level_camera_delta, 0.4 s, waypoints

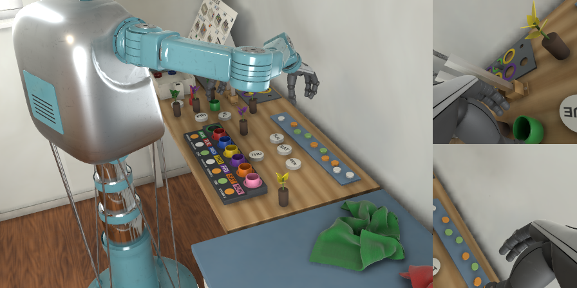R 202 739 1458, 0 100 0, 78 0 63, 47, tips 15 16 124, 22 78 125, 4 78 126. L -79 917 1883, -16 98 13, -66 0 -76, 51, tips 15 -14 124, 21 -80 125, 4 -80 125. Base. Camera 983, -4 52 85, 100 8 0

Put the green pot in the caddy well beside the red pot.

R499500500500499500501t500499500i500500500m500500500 L500525500499500499493t500494500i500505500m500504500 B500500500
